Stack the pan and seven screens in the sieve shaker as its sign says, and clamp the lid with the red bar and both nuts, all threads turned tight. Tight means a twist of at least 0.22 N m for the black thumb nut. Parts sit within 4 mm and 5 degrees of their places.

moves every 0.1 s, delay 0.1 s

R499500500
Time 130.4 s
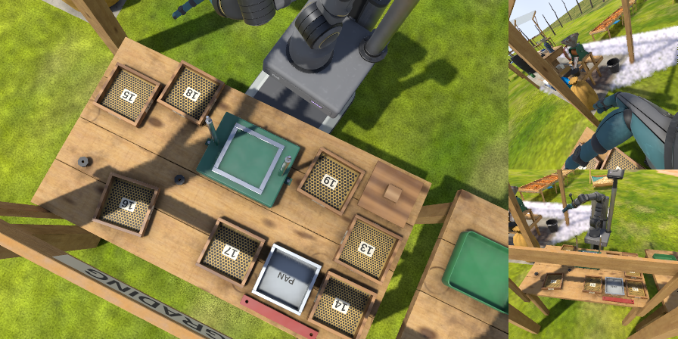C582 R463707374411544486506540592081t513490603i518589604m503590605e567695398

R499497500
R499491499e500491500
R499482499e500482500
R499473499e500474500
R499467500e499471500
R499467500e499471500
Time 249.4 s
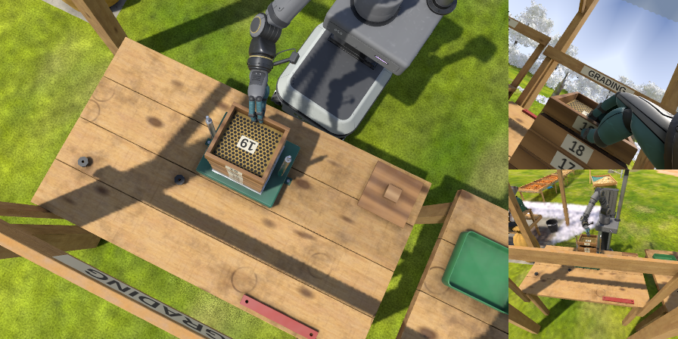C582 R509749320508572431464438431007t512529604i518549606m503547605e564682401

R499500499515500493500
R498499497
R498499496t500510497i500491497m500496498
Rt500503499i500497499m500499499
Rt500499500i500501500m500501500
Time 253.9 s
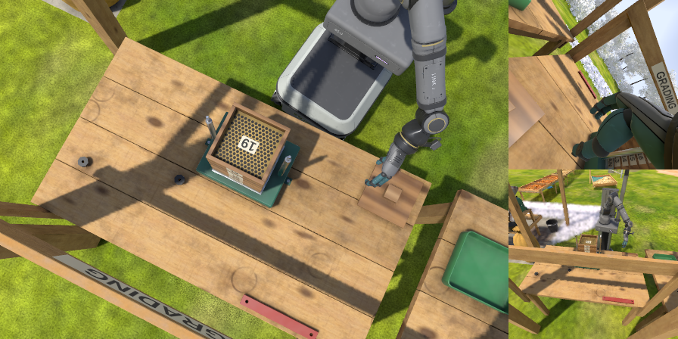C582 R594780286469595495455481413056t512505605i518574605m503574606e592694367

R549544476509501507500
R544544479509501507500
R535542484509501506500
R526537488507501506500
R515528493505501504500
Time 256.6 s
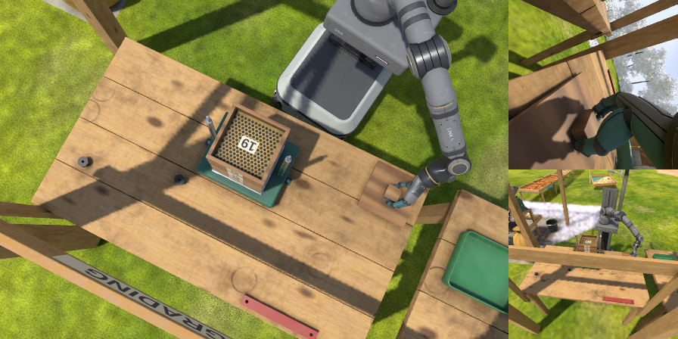C582 R614812276456589512454490412041t512512604i518565605m504566605e610730352

Ri499490499
R499497500t501514498
R499494501
R496488502
R492480504499500500500
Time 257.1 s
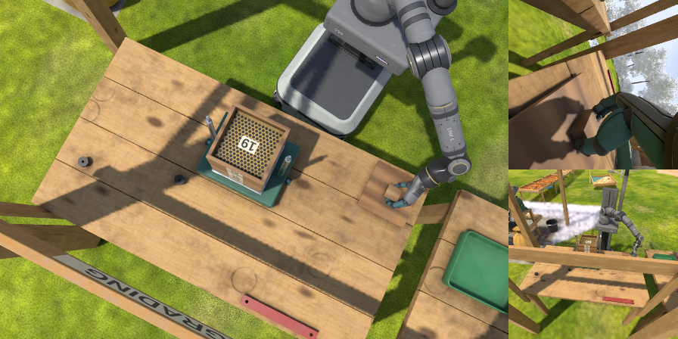C582 R614812276456589512454490412040t513512604i518564605m503565605e610730352

R486470506e485468504
R479460509498500500500e479458507
R472452513e474451511
R465447516499500501500
R461445519499500501500
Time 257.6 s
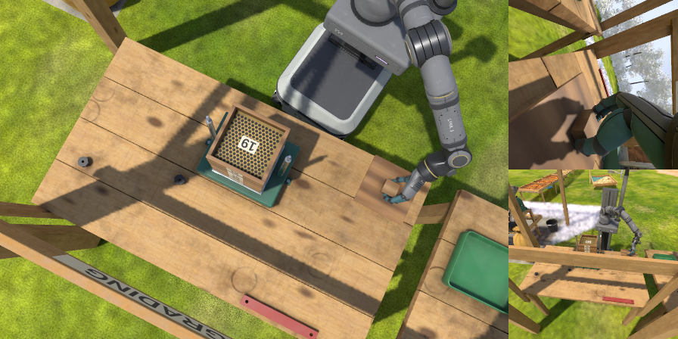C582 R607798279456589510455488412040t513512604i518564605m503565605e604716354

R458444521
R457443523499500501500
R456443524
R456444524
R457445525
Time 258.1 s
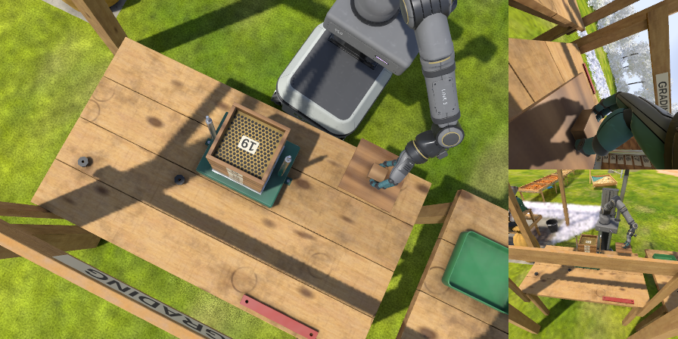C582 R589773289455589508455486412040t513512605i518564605m503565605e592691370

R457445525500500501500
R457445526
R456445526499500501500t499514498
R456445525
R456445525
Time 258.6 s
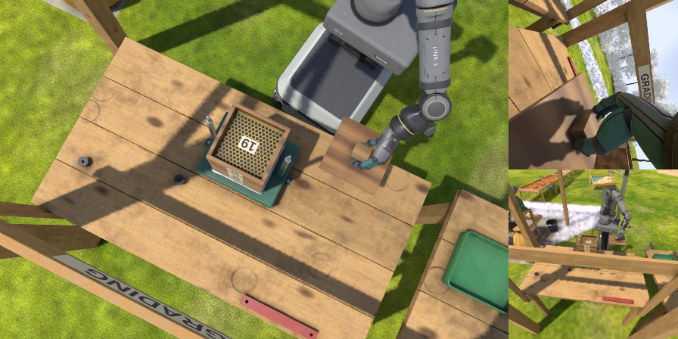C582 R571751299455589507456485412040t512511604i518564605m503565605e589677390

R457445525
R456446525499500500500
R456447523
R453451519499500501500
R450456514
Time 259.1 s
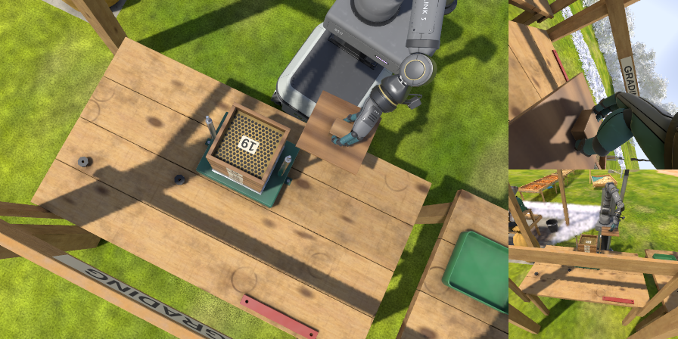C582 R556732308455589506456484412040t512511604i518564605m503565605e593673404

R446464507
R441472500499500501500
R437480492
R432486486
R431492483499500501500
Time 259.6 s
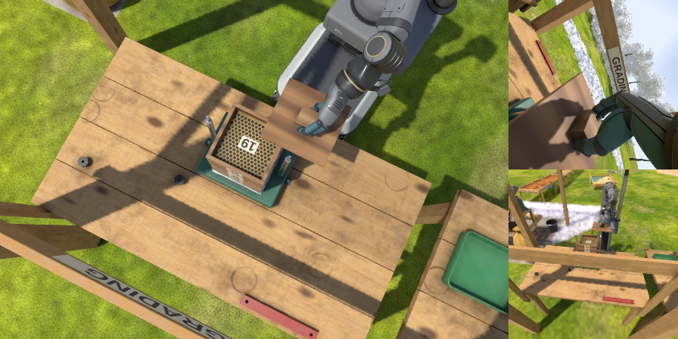C582 R533719309454589505456483412040t512511604i518564605m503565605e591673406

R432496482
R438503483498500501500
R446512485
R458522488498500501500
R469531491
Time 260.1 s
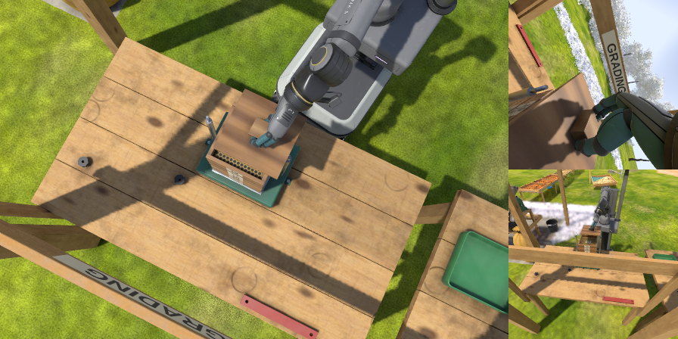C582 R507720302454589504456481412040t512511604i518564605m503565605e578678394

R481535494
R491536497499499501500
R497531499
R500523500
R500513501499500500500
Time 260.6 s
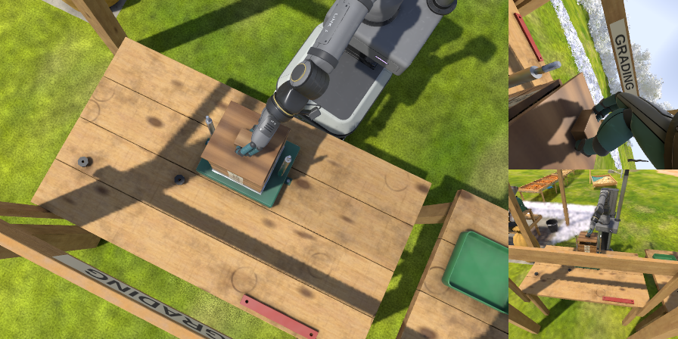C582 R501733300452588503457480412040t512511604i518564605m503565605e573682389

hold
hold
hold
hold
R501504500500500501500
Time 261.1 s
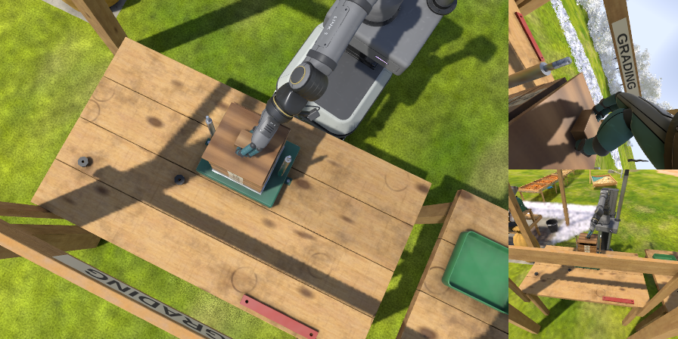C582 R501736301453588502457479412040t512511604i518564605m503565605e573682389

R502507501500500502500e500500500
R504509503
R504508505501500501500
R503506506503500499500
R502507505505500498500
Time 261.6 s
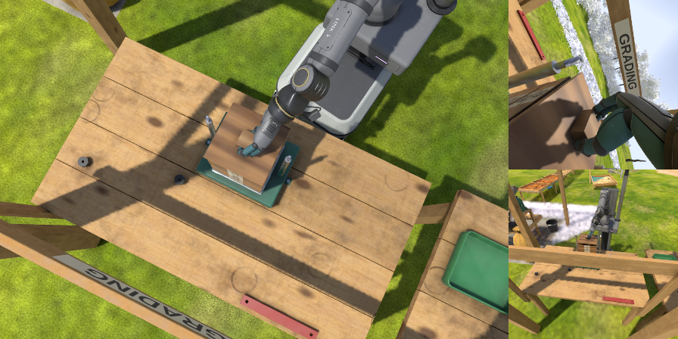C582 R502739301451587503457479412040t512511604i518564605m503565605e574682389

R500507502508500496500
R499508499510500495500
R498506498508500496500
Rt501511499i500493499m500496500
Rt500504500i500498500m500499500
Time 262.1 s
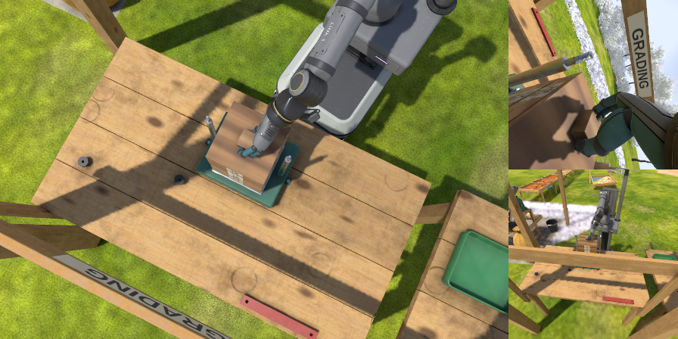C582 R502741302456589512456490411041t511511604i518564605m503565605e570684387

R499501500500500500500t500499500i500501500m500501500
Rt500499500i500501500
Rt500498500i500502500m500502500
Rt500498500i500503500m500503500
Rt501496500i500506500m500505500
Ri500505500
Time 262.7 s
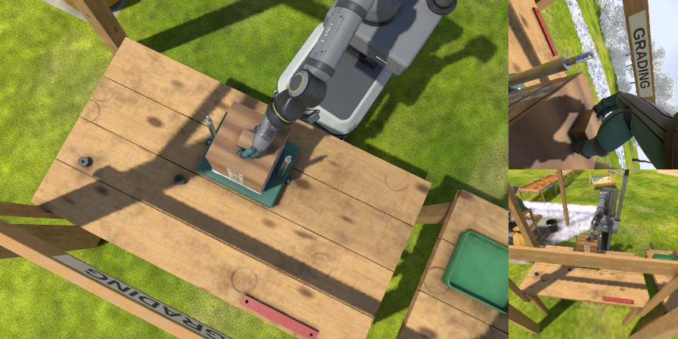C582 R502742302456589512456490411046t511509605i518567606m503568605e570684387

Rt502497500
hold
Rt502498500m501500500
Rt503498500
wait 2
R500497500t503496500i500502500m500502500
R500492500t502502500i500498500m500497500
R501484498499500500500t501505500i500496500m500495500
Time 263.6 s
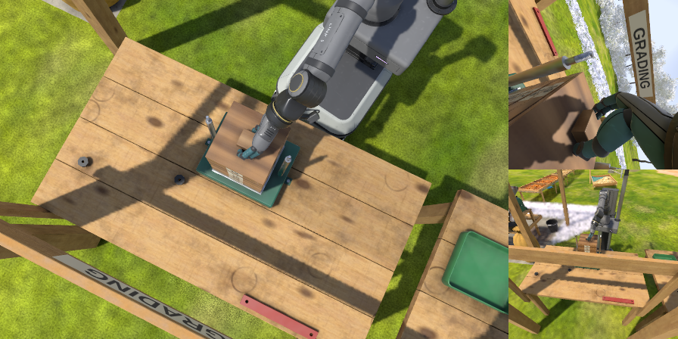C582 R502742302456589512456491411053t512506604i518572606m504571605e570684387

R502477494t499505500
R506474486497500499500t499505500i500495500m500496500
R511475476495500498500t499502500i500499500m499500500
R518482463492499497500t500507499i500496499m500498499
R523491453490499496500t500512499i500493499m500496499
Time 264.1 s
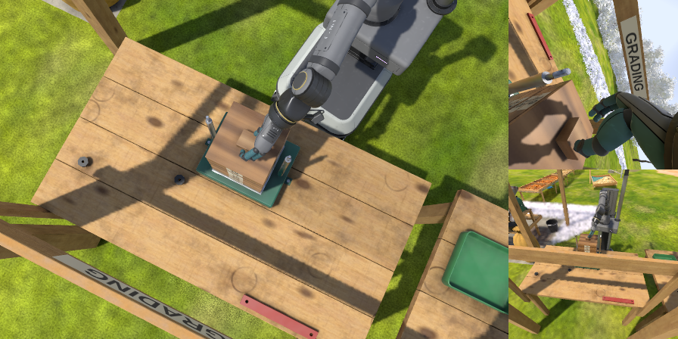C582 R504733298456589510456489411043t513510604i518566606m504566605e570684387

R527501448489498495500t499500500i500499500m500499500
R528511448490498495500t500499500
R528522454492498494500
R527534461494498493500
R525545470496498492500
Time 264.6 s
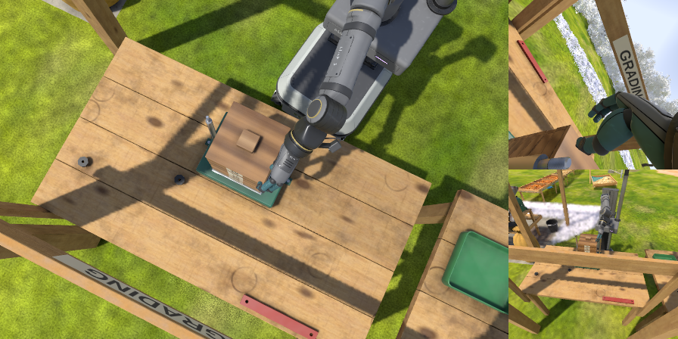C582 R515736276463593497457480412038t513514604i518565605m503565605e570693374

R523555478497498492500
R523561483499499491500
R522564485500499491500
R522565485500499491500
R522565486500498491500
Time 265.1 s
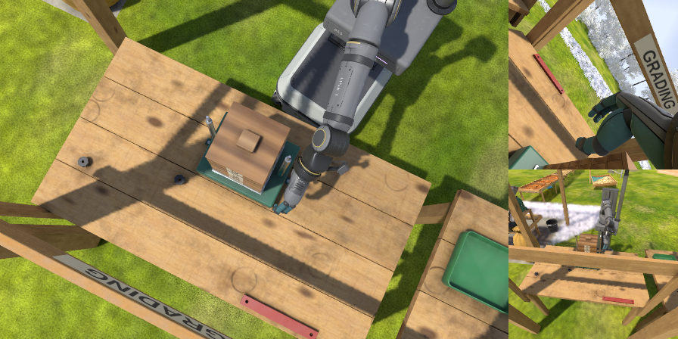C582 R525756268474596493456482412039t513514604i518565605m503565605e570700368

R522565486500498491500
R523565486500499491500
R522565486500499491500
R522563486500499491500
R520558488500499491500
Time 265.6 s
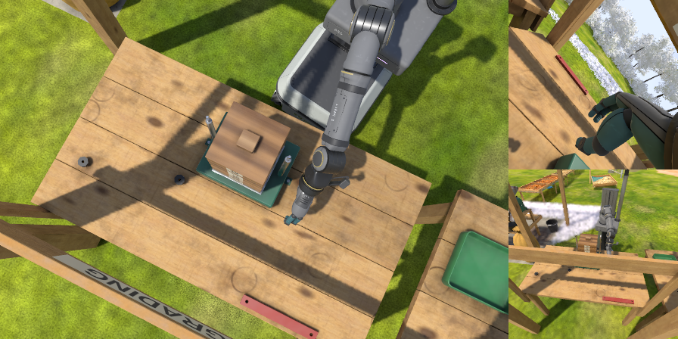C582 R534783261486599494456488411039t513514604i518565605m503565605e570713360

R517551489500500492500
R513539492500500494500
R509527494500500496500
R505515497
hold
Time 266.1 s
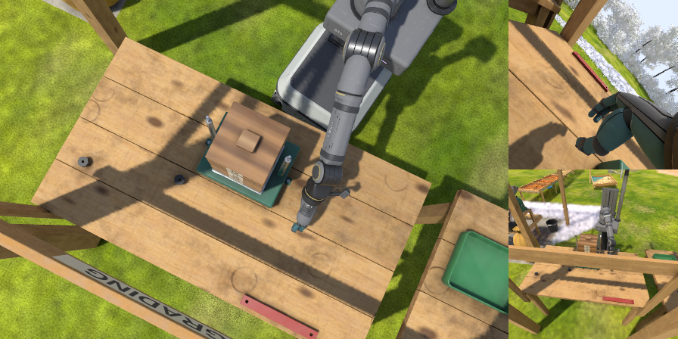C582 R541803257496600494455493411039t513514604i518565605m503565605e570730355

hold
hold
hold
B503501500
B510504500
B521509500
